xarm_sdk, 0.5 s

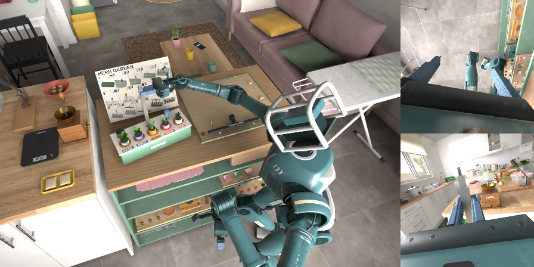R 707 -359 320, 85 52 12, 52 -85 -1, 17. L 340 250 178, 0 0 -100, 0 -100 0, 110. Base. Camera 384 665 1174, 3 -66 -75, -100 -3 -2
right.set_servo_cartesian([706.8, -359.0, 320.4, -2.8, -83.4, -145.7])
right.set_gripper_position(132)
left.set_servo_cartesian([339.6, 249.6, 178.2, -180.0, 0.0, 0.0])
left.set_gripper_position(850)
base.move(0.0, 0.0, 0.0)

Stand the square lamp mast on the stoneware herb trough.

right.set_servo_cartesian([706.8, -359.3, 287.7, -3.2, -83.4, -145.2])
right.set_gripper_position(0)
left.set_servo_cartesian([339.5, 249.7, 178.2, -180.0, 0.0, 0.0])
base.move(0.2, 0.1, 0.0)
